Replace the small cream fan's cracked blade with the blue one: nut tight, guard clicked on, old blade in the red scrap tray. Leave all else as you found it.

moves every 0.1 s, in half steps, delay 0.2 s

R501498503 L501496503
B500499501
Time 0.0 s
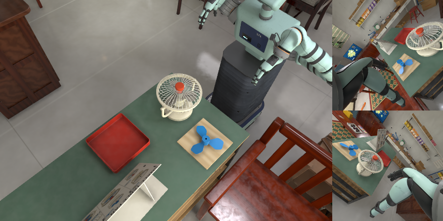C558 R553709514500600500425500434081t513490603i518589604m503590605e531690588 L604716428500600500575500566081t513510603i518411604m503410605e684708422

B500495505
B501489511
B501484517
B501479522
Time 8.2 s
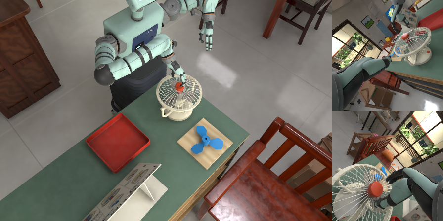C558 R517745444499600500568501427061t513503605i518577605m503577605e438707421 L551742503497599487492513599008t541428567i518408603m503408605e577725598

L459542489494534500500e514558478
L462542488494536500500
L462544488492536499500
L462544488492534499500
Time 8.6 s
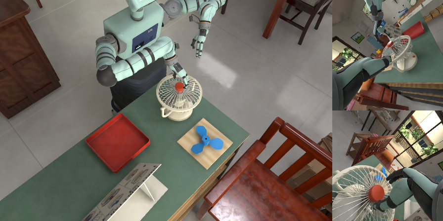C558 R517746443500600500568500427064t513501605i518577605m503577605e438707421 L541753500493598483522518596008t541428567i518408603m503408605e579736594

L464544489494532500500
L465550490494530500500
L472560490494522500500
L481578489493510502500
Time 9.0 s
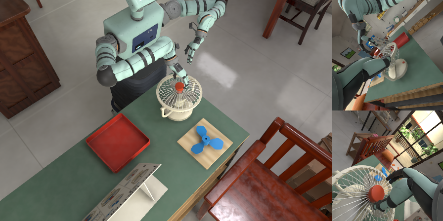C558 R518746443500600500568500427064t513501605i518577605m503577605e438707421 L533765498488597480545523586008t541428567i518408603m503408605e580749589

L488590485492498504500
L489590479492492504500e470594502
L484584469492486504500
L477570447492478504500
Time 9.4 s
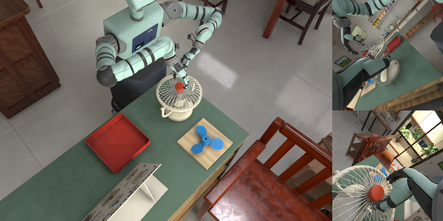C558 R518746443500600500568500427064t513501605i518577605m503577605e438707421 L530784494485596474546529584008t541428567i518408603m503408605e575767588

L469550433493472502500
L478526456496480501500
L490504486
hold
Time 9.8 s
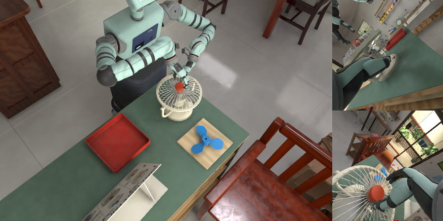C558 R518746443500600500568500427064t513501605i518577605m503577605e438707421 L526796483487594469533534588008t541428567i518408603m503408605e568784580

hold
hold
R497498501
L500498500
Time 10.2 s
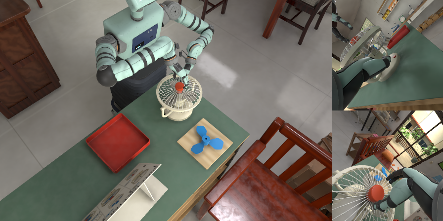C558 R518746443500600500568500427064t513501605i518577605m503577605e438707421 L525796482488594468532534588008t541428567i518408603m503408605e567784580

L502498501
hold
hold
hold
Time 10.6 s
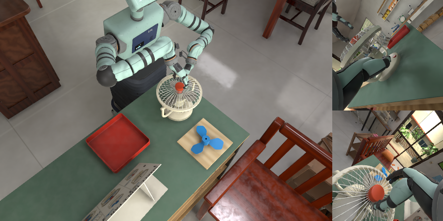C558 R517746443500600500568500427064t513501605i518577605m503577605e438707421 L526796482488594468532534588008t541428567i518408603m503408605e567784580

R500520500t500505500i500495500m500495500 L487504470501494498500
R503542499 L479510441501488498500
R501538496t500501500i500499500m500499500e508530490 L476514436498486499500e465542432
R498524499t500511500i500493500m500496500 L478516443498488499500e463538444
R497510503t500501500i500499500m500499500 L486518467498492499500
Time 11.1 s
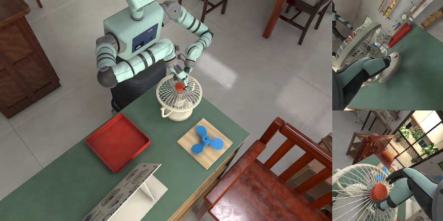C558 R518752443500600500568500427056t513505605i518573605m503573605e439711420 L523798474490594468527534590008t541428567i518408603m503408605e563790569

Rt500508500i500494500m500496500 L495522492
Rt500497500i500502500m500501500 L498528506
L501532509
L501528504i501503501m501507502
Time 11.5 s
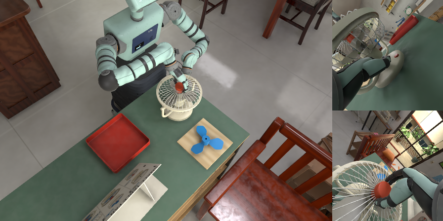C558 R518754443500600500568500427047t513510605i518569605m504571605e439712419 L521803468492593465522536591011t541428567i518406602m503403604e559794567

L500522500507500498500i501509504m502514504
R499500496i500501500 Li501512505
L499518497
hold
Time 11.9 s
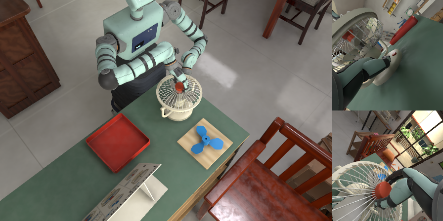C558 R518754443500600500568500427053t513506605i518572605m504573605e439712419 L521804469492592463522538590015t541428567i518402600m503399602e558795570

hold
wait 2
R499496497
R499494497
hold
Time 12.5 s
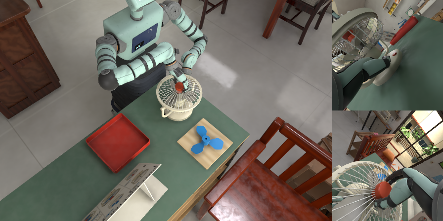C558 R518754443500600500568500427054t513506605i518573605m504573605e439712419 L521804468492592462522539590014t541428567i518403601m503400602e557796570

hold
hold
R497502501t500503500i500495500m500495500
R496504501
Rt500504500i500495500m500495500
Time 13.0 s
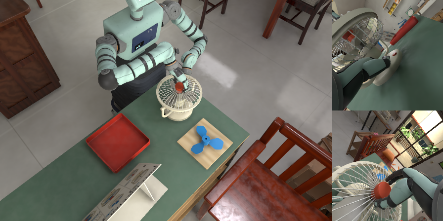C558 R518754443500600500568500427052t513507605i518572605m504572605e439712419 L521804468492592462522539590014t541428567i518403601m503400602e557796570

R498500499t500503500i500495500m500495500
Rt500504500i500495500m500495500
Rt500504500i500495500m500495500
Rt500504500i500499500m500494500
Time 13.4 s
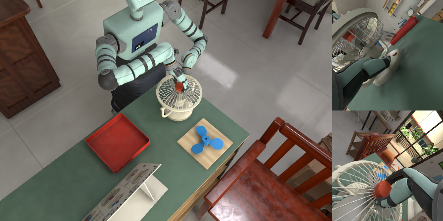C558 R518754443500600499568499427042t513511605i518565605m503567606e439712419 L521804468492592462522539590014t541428567i518403601m503400602e557796570

Rt500499500
Rm500494500
hold
Rt500509499i500494499m500496499
R497500501t502528494i499482496m500490497
R497494501t504542484i499472491m500484494
R498488499t505544480i499469488m501483493
R498484499t505545479i499467487m501480493
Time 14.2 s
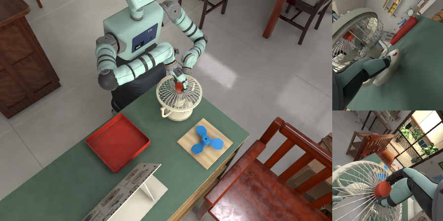C558 R518754443500600499568499427037t513514605i518564605m503564606e439712419 L521804468492592462522539590014t541428567i518403601m503400602e557796570

R498478499
R498480499
R498484499
hold
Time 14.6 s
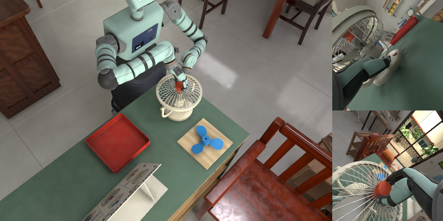C558 R517751444500600500568500427035t513515605i519562605m502563605e438711420 L521804468492592462522539590014t541428567i518403601m503400602e557796570

R501496498
hold
hold
R497472497t504542481i498471489m502482494 L499494497t505508508i499510504m500513503
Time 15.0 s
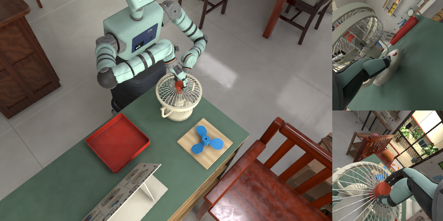C558 R518750443500600500568500427035t513515605i519562605m502563605e438710420 L521804468492592462522539590014t541428567i518403601m503400602e557796570

R488452491500502500500t503536486i498475492m502485495 L499472502511502498500t501528526i499516504m500519503
R462460476500510500500t502532489i498478493m502486496 L508464531509508499500t481550535i499517503m500520502
R437478458500520500500t502529491i498480495m501487497 L517462564505514498500t467551528i500516501m500514501
R422490451500524500500t502527492i498481495m501488497 L524460581503520497500i500513500m500513500
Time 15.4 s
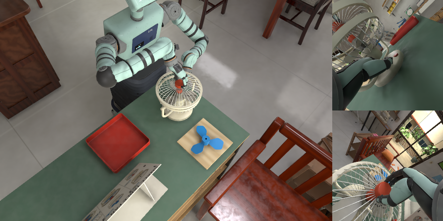C558 R514744440500600500566500425036t513514605i519562605m503563605e434706420 L522800471491594466524535590023t542453591i517418605m503417605e562792569

R416498444500524500500t502526493i498482496m501489497 L528460587504526499500i500507500m500512500e548424579
R416502438499524502500t502524494i499483496 L529452579507528498500t495506500i500498500m500497500e545412569
R415502435499524502500i499484496 L527440565509526499500t499513500i500502500m500501500e542406549
R414502437499526502500t501523494m501490497 L518422545510518497500t500506500i500505500m500504500
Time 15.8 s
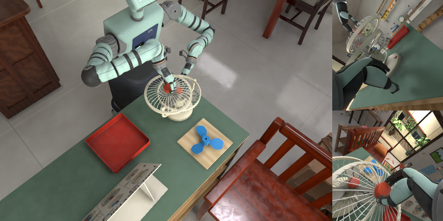C558 R497743428501600500551500414037t513514605i518562606m503563606e415707420 L528791489488595470540532586045t513487605i517429605m503429605e572776586

R414502439501526503500i499485496 L508406526508510496500t499499500m500505500
R414500439502524501500t501523495 L500402511508508496500t499497500m500504500
R414502439499524502500 L496408499510504497500t500496500
R416506438497526501500t502523495 L493422485510488497500i500502500
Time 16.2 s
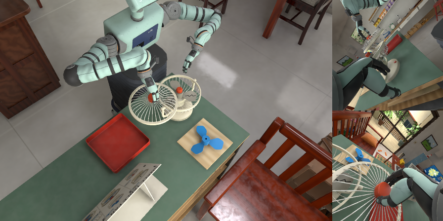C558 R478743414501600501534501406037t512513604i519562605m503563606e396709424 L531772495488597477549526583046t512491605i517433605m503432605e579756587

R417512440499524502500i498486497m501491498 L489440471509474499500t501489498i500507499m500504499
R419518441499524502500 L486450461511468500500t500499500i500501500m500501500
R419524441500524500500 L485452454511466500500t500501500i500497500m500499500
R419526443500524500500 L483452453510466497500
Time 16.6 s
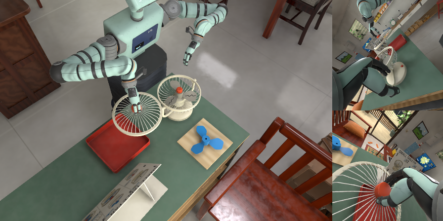C558 R460746400500600500516500401037t512513604i518562605m503563606e382712431 L529758489492598484536518592035t513484604i517438605m503435605e583741574

R419524443497524501500 L483454453510466497500
R420524444497524501500 L485458452509466499500
R420526444500524500500 L484466450507468498500
R420524444500524500500 L481480436507472498500
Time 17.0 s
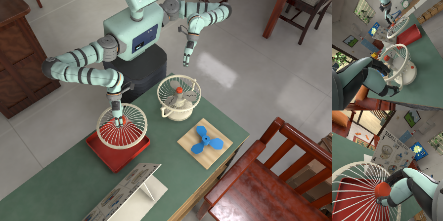C558 R444752388500600500500500400037t512513604i518562606m503563606e373713439 L526750480497599490514510598042t513488604i517433605m503433605e581727556

R420524444499524502500 L478496420507478498500e464482406
R422526444499522502500 L478508409505480498500e457494406
R422524444497522501500 L476516406504480499500e452500410
R422522444497524501500 L476518406504480499500e443502411
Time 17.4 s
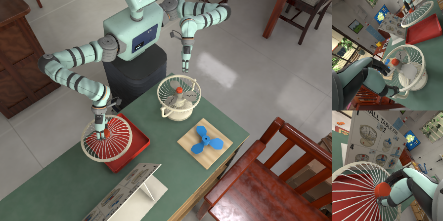C558 R427758375500600501482501402037t512513604i518562606m503563606e369713442 L522747463499600496494503600042t513488604i517433605m503433605e573720536

R422524444498524499500 L477516415503482499500
R422524444498524499500 L486510450501488498500
R422524444499524502500 L495504485498496499500
R424522445499522502500
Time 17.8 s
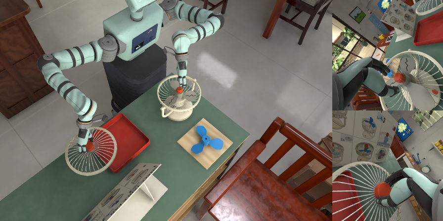C558 R409765361501600501465501406037t512513604i518562606m503563606e369713442 L517751444501600501480499598042t513488604i517433605m503433605e562719521

R425524447497522501500
R438538454497520501500t503523495
R453554464497514501500
R475572480497508501500
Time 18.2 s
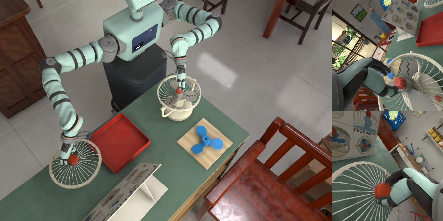C558 R390773348500600501448501415037t512513604i518562606m503563606e373715436 L517751443501600500479500598042t513488604i517433605m503433605e562720521

R492580497
R502564505
R505540504
R503520503
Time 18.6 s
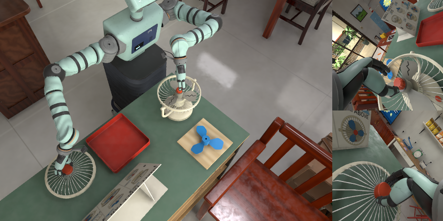C558 R387788345500600500445500417037t513513605i518562606m503563606e377719432 L517751443501600500479500598042t513488604i517433605m503433605e562720521

R501508503
hold
hold
hold
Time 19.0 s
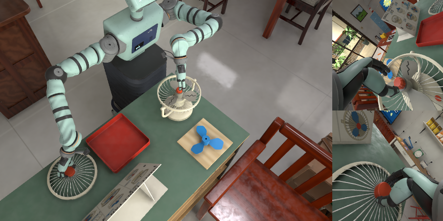C558 R387792345500600499445499416037t513513604i518562606m503562606e378720431 L517751443501600500479500598042t513488604i517433605m503433605e562720521

R499498502500500500500
hold
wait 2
R499496502
hold
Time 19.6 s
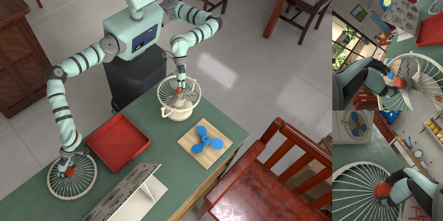C558 R387792345500600499445499416037t513512605i518562606m503562606e377720431 L517751443501600500479500598042t513488604i517433605m503433605e562720521

hold
hold
hold
Rt501523495m501492498
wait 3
R502500505t500514498i499492498m500495499 L501518504499500502500t500497500i500503500m500503500
R502504505503498499500t500502500i500499500m500499500 L501536504t500494500m500502500
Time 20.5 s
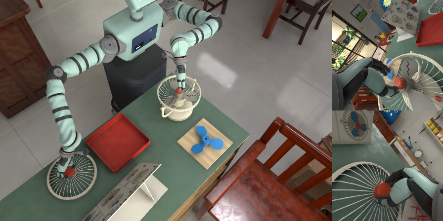C558 R387792345500600499445499416037t513513605i518562606m503562606e377720431 L517752443501600500479500598042t513488604i517433605m503433605e562720521

R502504505503500499500t500499500i500501500m500501500 L501534504t500498500i500501500
Rt500498500i500501500m501501500 L499524502t500495499i500503500m500502500
Rt500498500i500501500m501501500 L499520502t500501500i500501500m500501500
R501496503500498500500t500497500i500502500m500502500 L499516504500508500500
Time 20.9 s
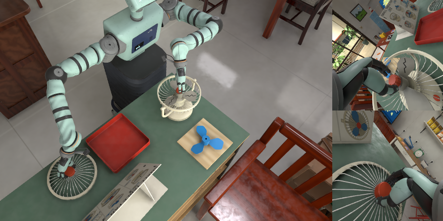C558 R387792345500600500445500417041t513511605i518564606m503565606e378720431 L517759443500600500479500598036t513484604i517436605m503436605e563724521

R501480503t500494500i500508500m500508500 L501508504500544500500
R501462503t500493500i500511500m500513500 L501502504502584501500
R506454502t499495500i500508500m500509500 L502498505500600500500
R506456502t499498500m500503500 L505496504499604502500
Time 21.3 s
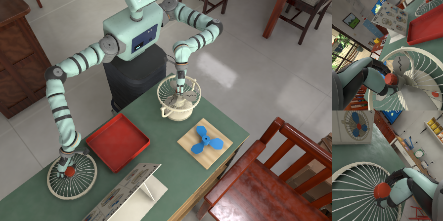C558 R387789345500600500446500416054t513505605i518571606m503572606e377719432 L517761443500600501513499599036t513485605i517437605m503436605e566732523

R502472501 L501496503499604502500e478548477
R499490502t500501500 L499498502499606502500
L501498503500606500500
L501496503500598500500
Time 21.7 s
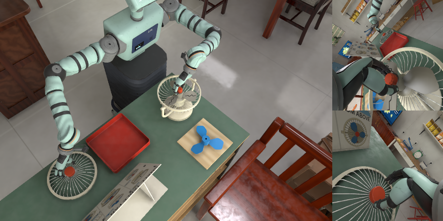C558 R388783345500600500446500416059t513504605i518575606m503575606e376718433 L517761444500600501586500552036t513485605i517437605m503436605e562742519

L501496503498560499500
L501496504498520499500
hold
hold
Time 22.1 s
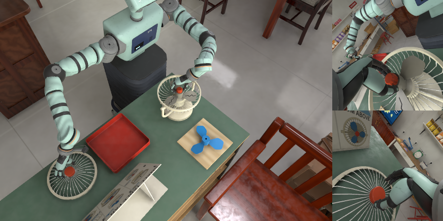C558 R388784345500600500446500416058t513504605i518575606m503575606e376718433 L517761443499600500599501517036t513485605i517437605m503436605e555740513

R501496503
hold
R501496504
hold
